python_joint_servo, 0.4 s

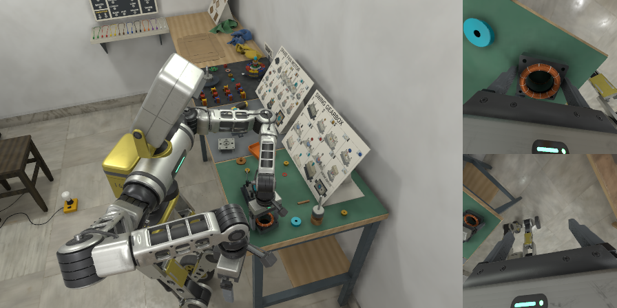R joints -19 128 34 106 -54 89 -147, 380 -309 292, 0 0 -100, 0 -100 0, 110. L joints 81 26 -96 107 -101 83 34, 384 57 25, 0 0 -100, -74 -67 0, 90. Torso joints 388. Base. Camera 513 -693 1055, -23 71 -67, 96 26 -5
right.servo_j([-0.339, 2.226, 0.598, 1.842, -0.937, 1.557, -2.567])
right.gripper.move(0.110)
left.servo_j([1.416, 0.460, -1.679, 1.862, -1.756, 1.441, 0.589])
left.gripper.move(0.090)
torso.move(0.388)
base.move(0.000, 0.000, 0.000)

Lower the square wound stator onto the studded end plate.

left.gripper.move(0.068)
